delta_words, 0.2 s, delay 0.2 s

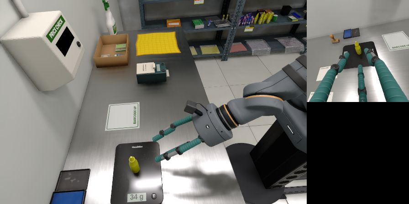R -3 491 240, -79 60 -10, -40 -39 83, 60. Base. Camera 632, -5 75 66, 100 6 0

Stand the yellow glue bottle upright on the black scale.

done
